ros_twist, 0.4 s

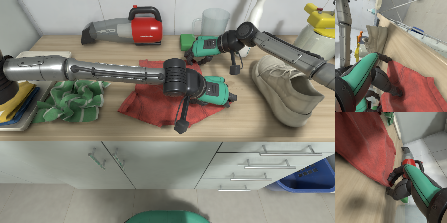R 681 -112 896, 50 9 -86, 8 98 15, 17, tips 15 32 123, 23 64 124, 6 64 124, -10 40 64, -21 39 58. L 468 -137 898, 52 -10 -85, 10 99 -6, 96, tips 15 11 123, 24 -103 125, 7 -105 126, -10 -40 66, -21 -39 60. Base. Head 0 46. Camera 131 0 1291, 60 0 -80, 0 -100 0

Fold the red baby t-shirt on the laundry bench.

right_twist: {linear: {x: 0.000, y: 0.007, z: 0.001}, angular: {x: 0.11, y: 0.01, z: 0.00}}
right_gripper: {position: 0.008}
right_thumb: {thumb_x: 0.000, thumb_y: -0.001, thumb_z: 0.001}
right_index: {index_x: 0.000, index_y: -0.003, index_z: 0.000}
right_middle: {middle_x: 0.000, middle_y: -0.001, middle_z: 0.000}
right_ring: {ring_x: 0.000, ring_y: 0.000, ring_z: -0.009}
right_little: {little_x: 0.001, little_y: 0.000, little_z: -0.005}
left_twist: {linear: {x: 0.000, y: 0.000, z: 0.000}, angular: {x: 0.00, y: 0.00, z: 0.00}}
left_gripper: {position: 0.096}
left_thumb: {thumb_x: -0.003, thumb_y: -0.001, thumb_z: 0.000}
left_index: {index_x: 0.000, index_y: 0.000, index_z: 0.000}
left_middle: {middle_x: 0.000, middle_y: 0.000, middle_z: 0.000}
left_ring: {ring_x: 0.000, ring_y: 0.000, ring_z: 0.000}
left_little: {little_x: 0.000, little_y: 0.000, little_z: 0.000}
cmd_vel: {linear: {x: 0.000, y: 0.000}, angular: {z: 0.000}}
head: {pan: 0.00, tilt: 0.00}
